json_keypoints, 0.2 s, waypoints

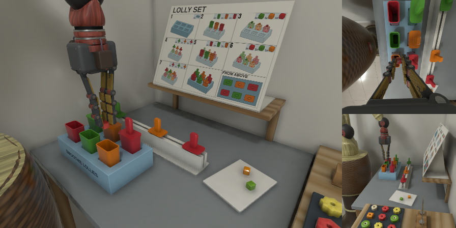R 358 -32 172, 1 -2 -100, 100 -6 1, 17. Camera 74 -431 394, 75 51 -42, 57 -82 1
{"arm": {"points": [357.2, -30.3, 291.6, 339.6, -31.2, 171.5, 376.4, -33.6, 171.8]}}

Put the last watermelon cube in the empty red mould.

{"arm": {"points": [355.1, 71.7, 289.2, 337.2, 72.6, 169.2, 373.8, 70.3, 169.3]}}
